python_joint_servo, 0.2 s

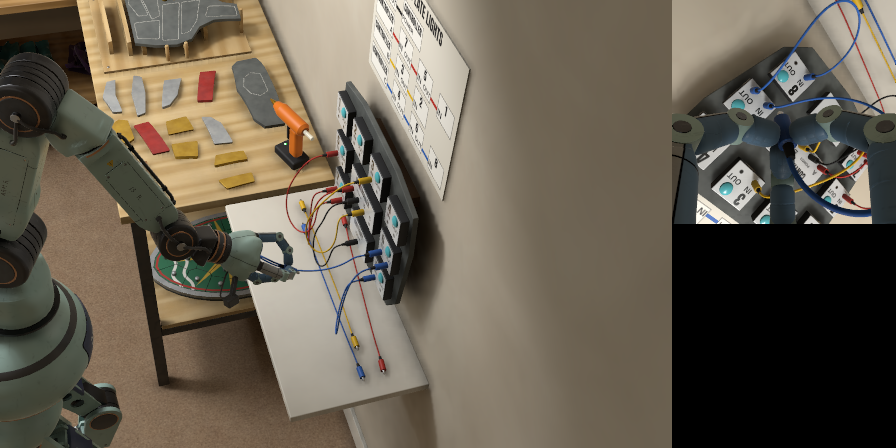R joints 24 6 138 -34 -30 -93, 486 -147 1097, 83 -8 -54, -14 92 -36, 8, tips 0 -12 131, 12 6 132, -10 4 132. Torso joints 304. Base. Camera 168 -1186 2425, 24 63 -74, 95 -31 5
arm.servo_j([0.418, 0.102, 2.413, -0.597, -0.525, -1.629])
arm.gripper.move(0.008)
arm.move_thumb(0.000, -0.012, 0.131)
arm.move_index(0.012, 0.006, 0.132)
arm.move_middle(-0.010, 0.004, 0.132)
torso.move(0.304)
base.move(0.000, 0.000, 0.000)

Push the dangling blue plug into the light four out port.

arm.servo_j([0.452, 0.104, 2.362, -0.652, -0.612, -1.876])
arm.gripper.move(0.000)
arm.move_thumb(0.000, 0.002, 0.121)
arm.move_index(-0.010, -0.005, 0.113)
arm.move_middle(0.013, -0.005, 0.113)
